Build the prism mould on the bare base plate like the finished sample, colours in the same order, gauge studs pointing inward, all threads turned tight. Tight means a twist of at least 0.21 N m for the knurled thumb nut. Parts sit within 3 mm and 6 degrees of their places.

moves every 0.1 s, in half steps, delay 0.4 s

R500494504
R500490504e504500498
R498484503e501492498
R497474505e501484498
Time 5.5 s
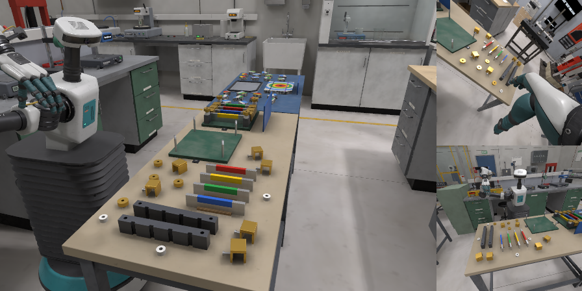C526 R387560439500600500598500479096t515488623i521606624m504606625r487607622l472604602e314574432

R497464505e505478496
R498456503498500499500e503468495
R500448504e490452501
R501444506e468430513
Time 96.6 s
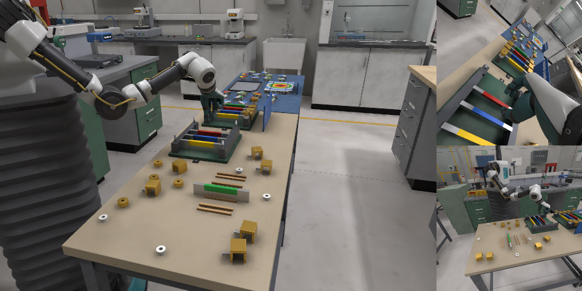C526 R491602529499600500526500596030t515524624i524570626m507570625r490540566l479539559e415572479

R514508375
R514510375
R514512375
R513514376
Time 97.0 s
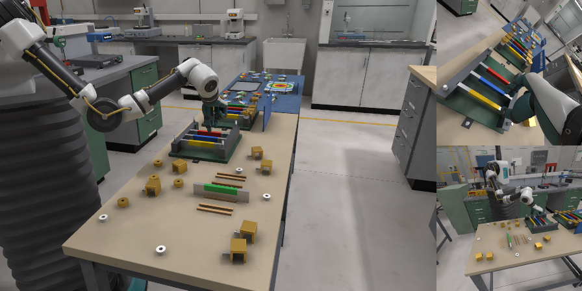C526 R494604505499600500526500596030t515524624i524570626m507570625r490540566l479539559e417574458

R511518375
R513520376
R514520379
R513520388499502497500
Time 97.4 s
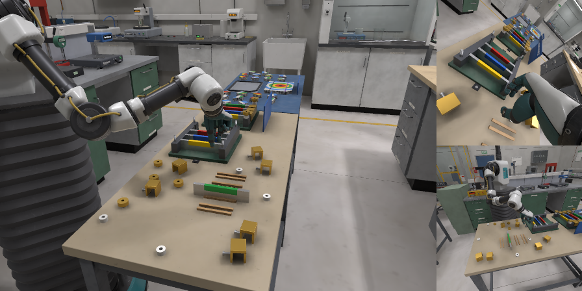C526 R497606479499600500526500597030t515524624i524570626m507570625r490540566l479539559e418570435

R509522409
R505522435
R502518463
R501512484
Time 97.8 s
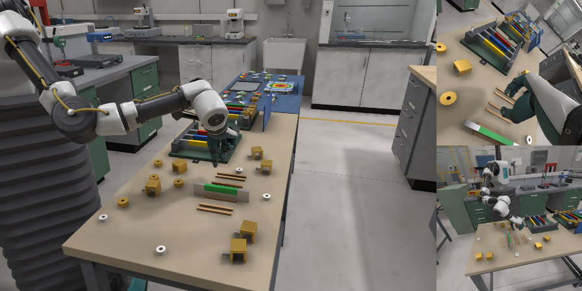C526 R500611454499600500526500596030t515524624i524570626m507570625r490540566l479539559e419562418

hold
hold
hold
R497506501
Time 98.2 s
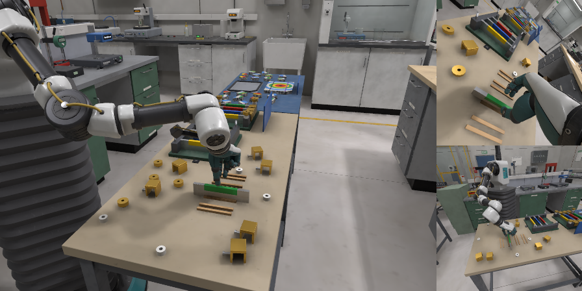C526 R502616439500600500527500596030t515524624i524570626m507570625r490540566l479539559e419557414

R497516501
R498530503
R498538503
R498534503
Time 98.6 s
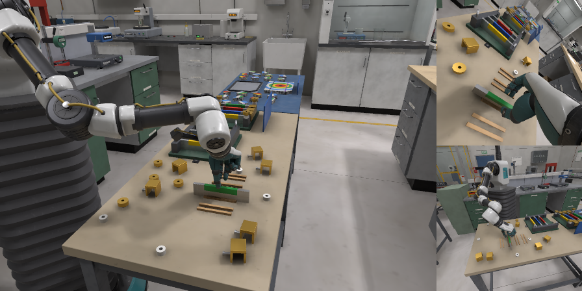C526 R502617438500600500527500596030t515524624i524570626m507570625r490540566l479539559e420558414

R496520502
hold
R496498500
R497496501
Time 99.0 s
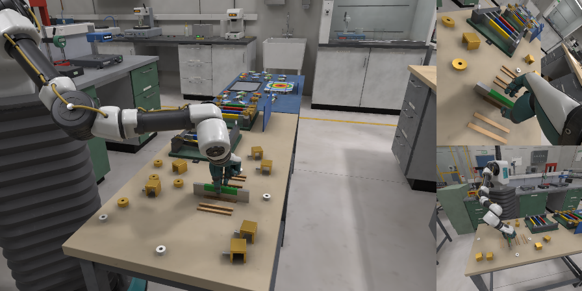C526 R503623438500600500527500596030t515524624i524570626m507570625r490540566l479539559e421559418

hold
hold
Rt500504500i500494500m500495500
hold
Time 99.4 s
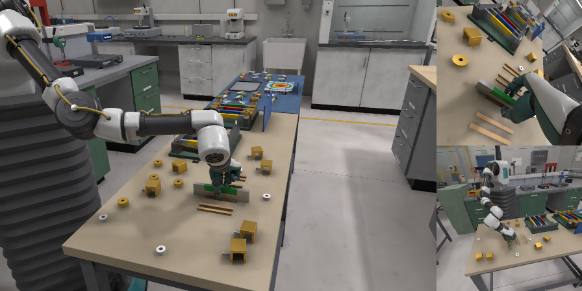C526 R502626438500600500527500596030t515524624i524570626m507570625r490540566l479539559e421560420

Rt500504500i500494500m500495500
Rt500504500i500494500m500495500
Ri500494500m500495500
Rt500503500i500494500m500495500
Rt500504500i500494500m500495500
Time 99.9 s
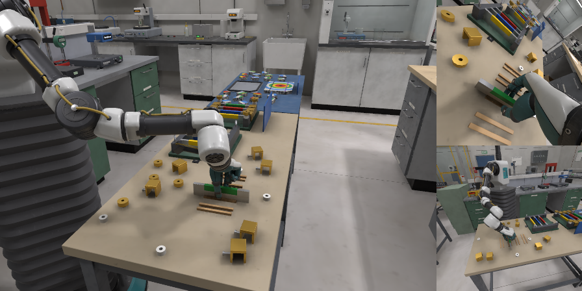C526 R503626439500600500527500596022t515528624i524564626m507565625r490540566l479539559e421560420

Rt500504500i500494499m500495500
Rt500504500i500498499m500495500
Rt500499500m500495500
Rt500504499i499496499m500499499
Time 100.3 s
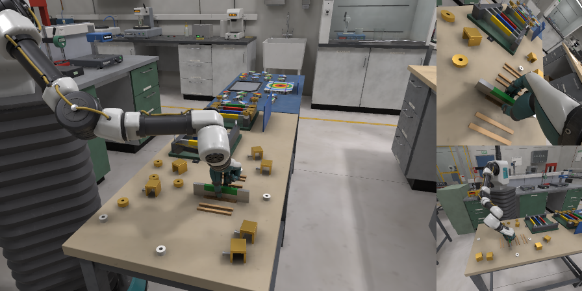C526 R503626439500600500527500596012t515531624i524558626m507559625r490540566l479539559e421560420

Rt501512496i498492498m499496497r500501498l500500498
Rt502520493i497490496m499493495r500500497
Rt502520493i497489496m499491496r500500497l501500497
Rm499491496r500500497
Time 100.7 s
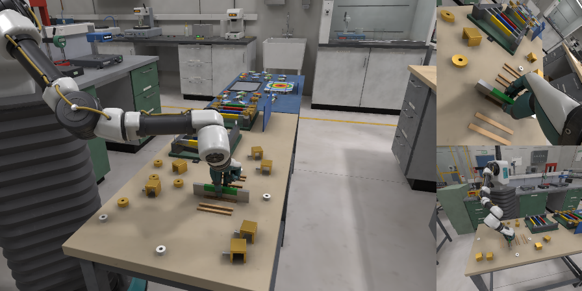C526 R503626439500600500527500596008t515532625i524556625m507555626r490540566l479539559e421560420

R497494501500500500500r500500497l501501498
R497492501r500500497l500500498
R497488501r500500497l500500498
R497476501
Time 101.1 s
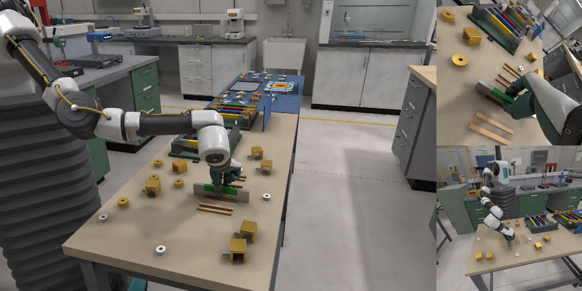C526 R503626439500600500527500596005t515535624i523555626m506555625r490540563l479539556e421560420

R497458501m500491495r500501498l500501498
R497442501
R496434502
R496440502r499501498l500501499
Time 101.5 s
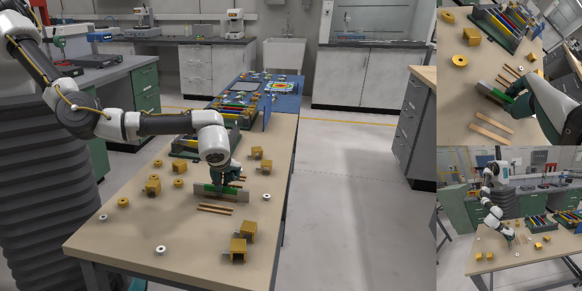C526 R503626439500600500527500596005t515535624i523555626m506555625r491540559l479539554e421560420

R496454502
R496472502
Rr500502499l500501499
hold
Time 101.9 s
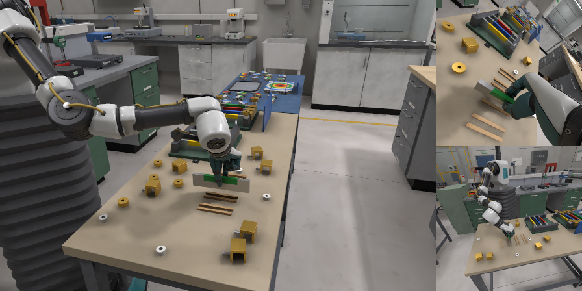C526 R503616438500600500527500596005t515535624i523555626m507555625r491541558l479540552e420558415

R497492501
hold
R496492502
R496490514
R495484527
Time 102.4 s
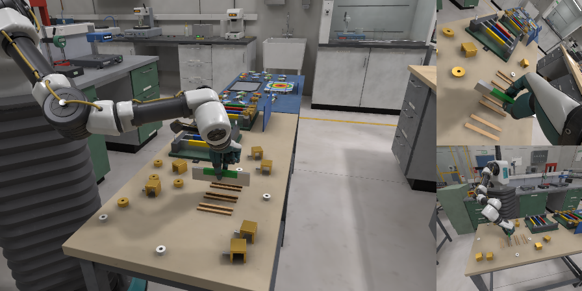C526 R503612438500600500527500596005t515535624i523555626m507555625r490543556l478542551e419556412

R493476552
R490470576502500501500
R487466600
R487460616
R487462624499500502500
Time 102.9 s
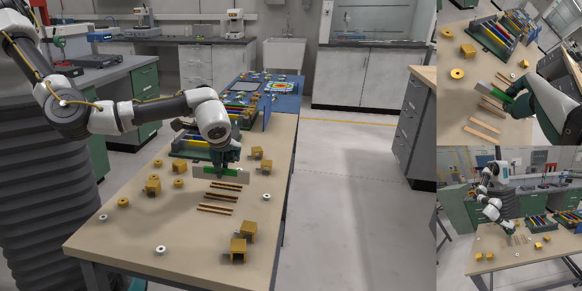C526 R502611441500600500527500596005t515535624i523555626m507555625r490543556l478542551e419557413

R488466622501500503500
R487476624
R487482624502502501500
R488488626
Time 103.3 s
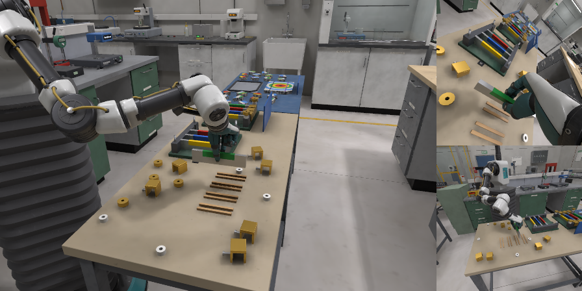C526 R501606459499600501527500596005t515535624i523555626m507555625r490543556l478542551e419562420

R486490625
R485494627502500501500
R486494625
R488492626502500501500
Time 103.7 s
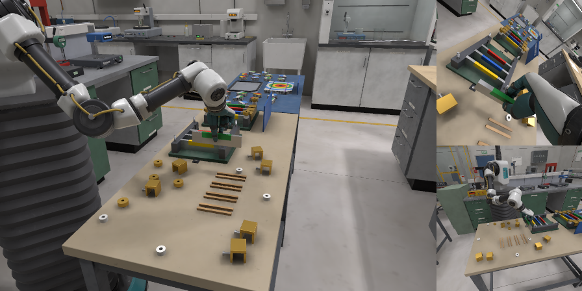C526 R499602485498600501528500596005t515535624i523555626m507555625r490543556l478542551e421569440

R487492624
R487494624502502501500
R487498616
R488506596
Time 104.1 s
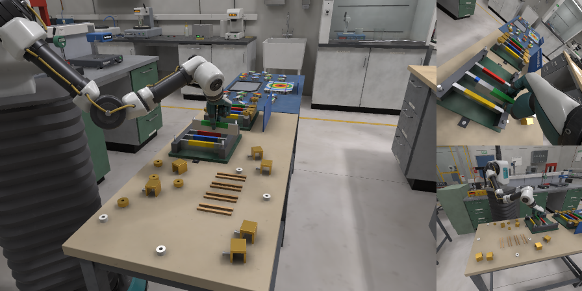C526 R497602511496600502528499596005t515535624i523555626m507555625r490543556l478542551e420571463

R490516574500500500500
R494524543
R496526521
R497520508
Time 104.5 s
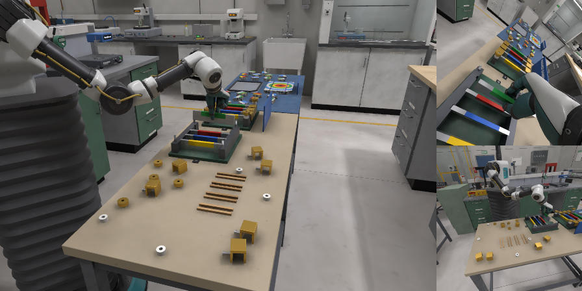C526 R495602535495600503529499596005t515535624i523555626m507555625r490543556l478542551e419566483

R496512502
hold
hold
R497494501
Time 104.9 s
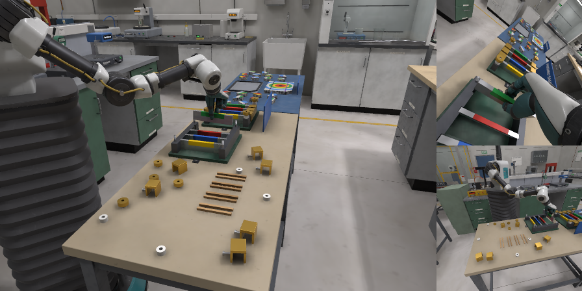C526 R494608546495600502529499596005t515535624i523555626m507555625r490543556l478542551e419563491

hold
hold
R497494501
R497498501501500498500
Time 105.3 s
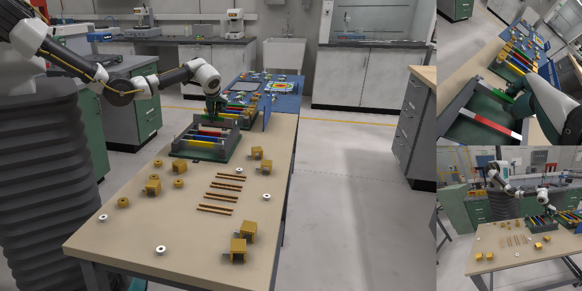C526 R494610547495600503529499596005t515535624i523555626m507555625r490543556l478542551e419563491

R497502501
R498506499
R500504500
R500500500
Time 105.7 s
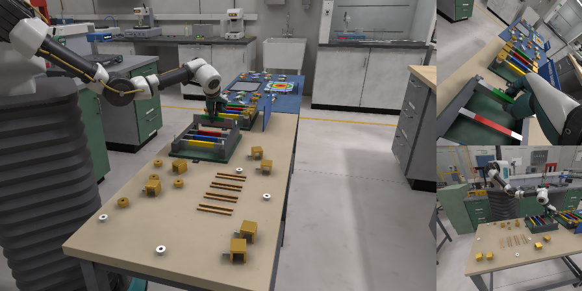C526 R494610547495600503529499596005t515535624i523555626m507555625r490543556l478542551e419563491

R500498500499500497500
R496500500499500494500
R496502500497500493500
R497500501499500494500
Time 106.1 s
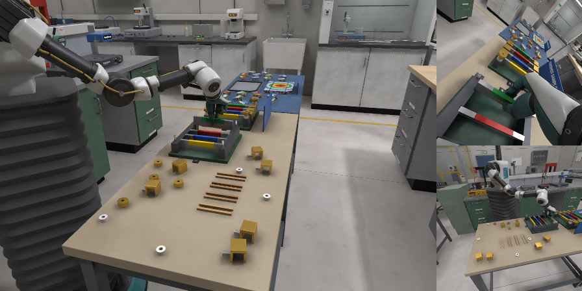C526 R494613547495600503529498596005t515535624i523555626m507555625r490543556l478542551e419563490

R497498501
hold
hold
hold
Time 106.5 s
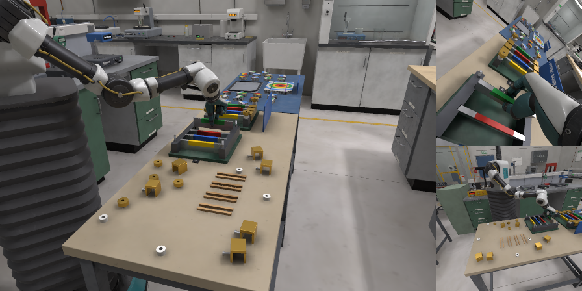C526 R494614546498600502529498596005t515535624i523555626m507555625r490543556l478542551e418564490

R497502501
R497514501
R497528501
R497532501
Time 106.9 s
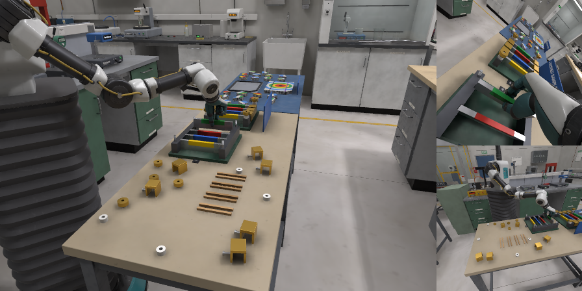C526 R494615546499600502529498596005t515535624i523555626m507555625r490543556l478542551e417564490

R497524501
R497512501t501518494i498490496
hold
R496496500
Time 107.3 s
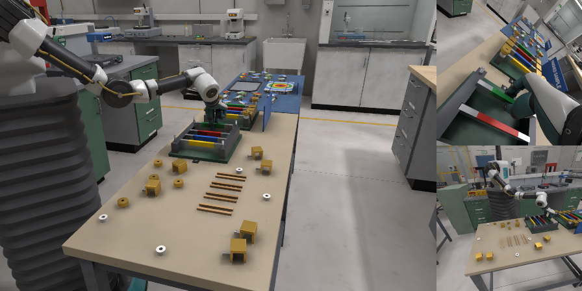C526 R494619547499600502529498596005t515535624i523554626m507555625r490543556l478542551e417564490

hold
hold
R497500501t500509497i499495498m499496498
Rt501500500i500500501m500499500
Rt500498500i500502500m500502500
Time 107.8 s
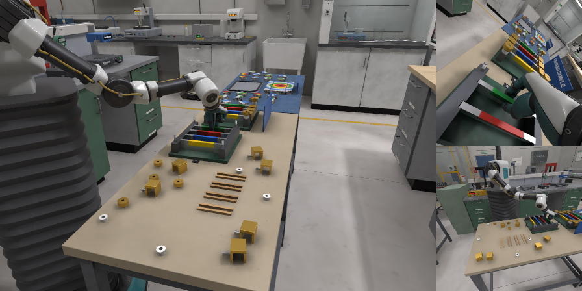C526 R494622547499600502529498596005t515535624i524554626m507555625r490543556l478542551e418564490

Rt500496500i500504500m500504500
Rt500490500i500513499m500512500r500499502l500499501
R497496501t500489500i500516499m500513500r500496503l501497503
R496490500t500495500i500510499m500509500r500499505l500499504
R496484500r500499504l500499503
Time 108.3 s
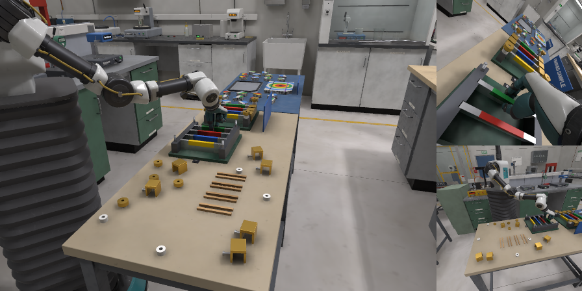C526 R494623547499600502529498596008t515533624i524556627m507556625r490543556l478542551e418564491

R497472501r500501505l501499505
R497460501i500499500
R497442501r500500503l501500504
R497432501r500500502l500500502
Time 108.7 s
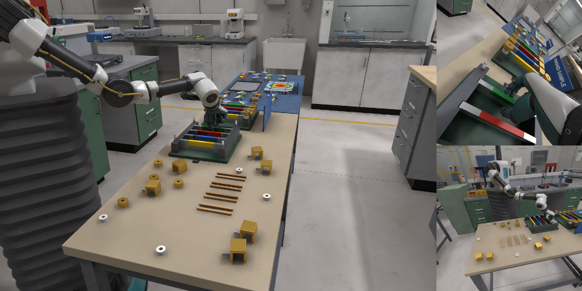C526 R494622546499600502529498596031t515523624i524570625m507569625r490540559l478540553e418564490

R497430501
R497440501r500499501
R497454501
R497468501
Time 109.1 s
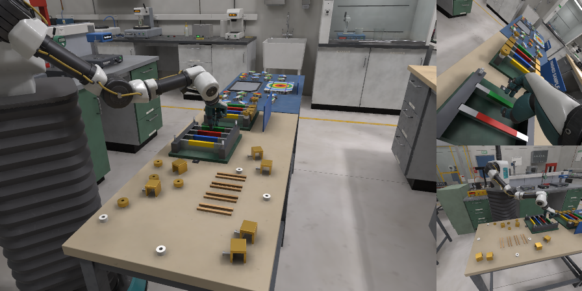C526 R494615546499600502529498596030t515524624i524569625m507569625r490541564l479539559e417565490

R497484501
hold
hold
hold
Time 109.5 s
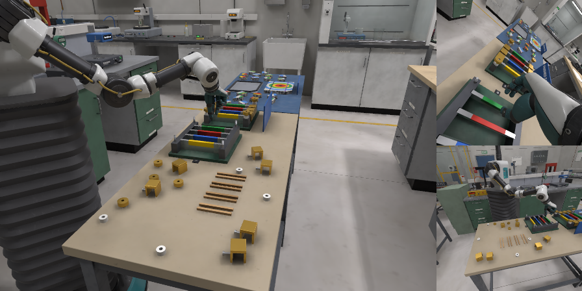C526 R494604546500600502529498596030t515524624i524569625m507569625r490540566l479539560e417564491

Rt500496501i499506502m499496498
Rt500485502i497517503m498483487
Rt500473501i495527501m499477470
Rt501470498i494528497m500482461
Rt500479496i494518495m501492466
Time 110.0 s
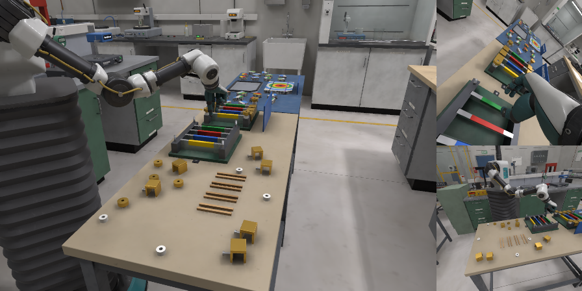C526 R494602546499600502529498596030t515524624i524569625m507569625r490540566l479539560e417564491

Rt500490497m501498484
Rt500496499m501498493
Rm500500496
Rm500500497
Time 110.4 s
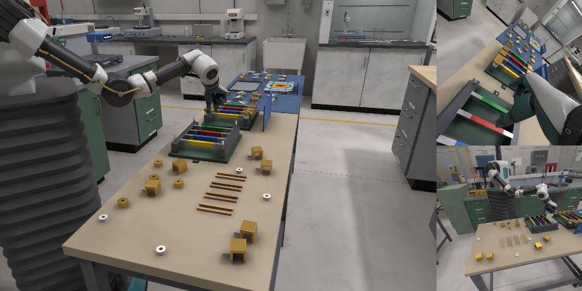C526 R494602546499600502529498596063t515494625i518600626m505545588r490540566l479539560e417564491

Rt500504501i500499500
R498496492498502499500t500516501i500489500
R501498479498506499500t500516501
R506500452500514500500t500512500i500493499
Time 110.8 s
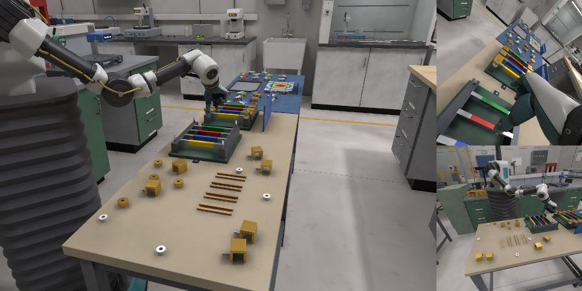C526 R494602546499600502529498596070t515488623i515601625m506543575r490540566l479539560e417564491

R511500425500524500500t500512500i500491500
R514502398500532500500t500503500i500498500
R517502381500536500500t500507500i500494500m500500499r500500499l500500499
R520504373500538500500m500500499r500500501l501500500
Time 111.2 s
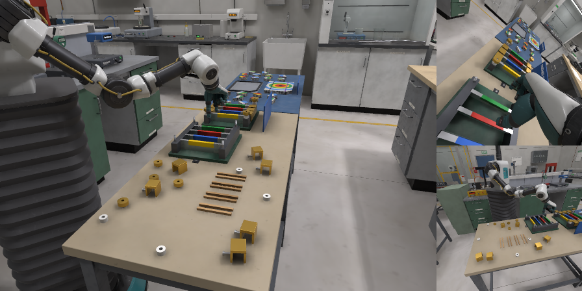C526 R494602544500600502532499595049t515503624i515590626m506544574r490540566l479539560e417565490

R520502373498538499500t500504500i500496500m500500501r500500501
R520504373497538501500t500503500i500495500m500500501
R520502373499540502500t500504500i500494500m500500499r500500499
R521504372500540500500t500499500i500499500m500500499r499500500
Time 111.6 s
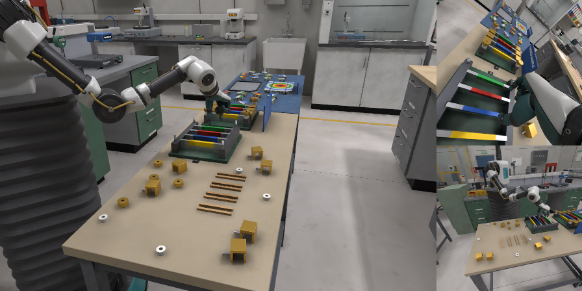C526 R498603522500600502552498585038t515511624i515584626m506544574r490540565l479539559e415572477

R521504372498540499500t500501500i500499500
R519506375498538499500m500500501
R519508371498540499500t500501500
R520510373500538500500
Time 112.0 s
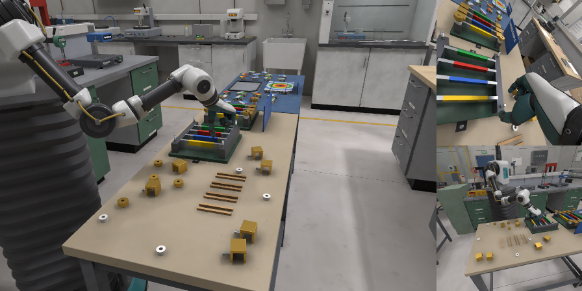C526 R503604496500600502574499568030t515516624i515578626m506544574r490540566l479539560e413577457

R520510373500538500500r501500500
R520510373499540502500
R521510372497540501500
R522508373498540499500
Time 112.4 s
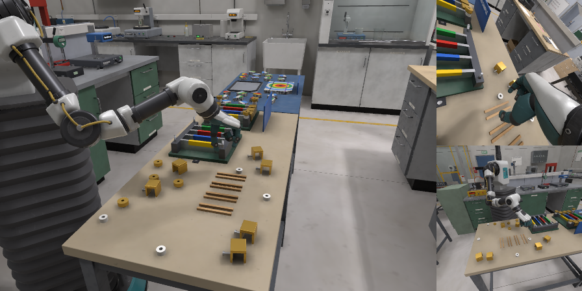C526 R507607469501600501589499545030t515515624i515578626m506543574r490540566l479539560e411576436

R520508373498538499500
R519508375500538500500
R521510372499540502500
R519510378497538501500
